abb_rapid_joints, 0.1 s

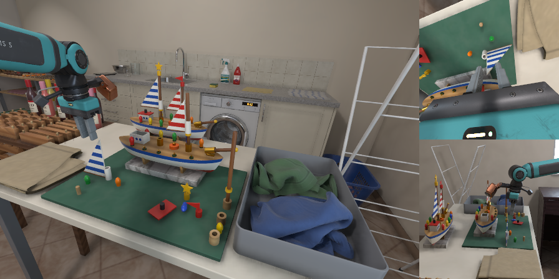R joints -21 3 95 -2 76 21, 673 224 188, 10 0 -100, 0 100 0, 28. Base. Camera 276 -338 443, 86 33 -40, 38 -92 5
MoveAbsJ [-20.8,3.4,95.3,-2.2,75.9,21.1], vmax, fine, tool0;
g_MoveTo 28.1;
Set_base [0.0,0.0,0.0];

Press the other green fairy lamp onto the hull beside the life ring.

MoveAbsJ [-23.3,1.2,103.6,-3.3,67.4,24.3], vmax, fine, tool0;
Set_base [0.1,0.0,0.0];
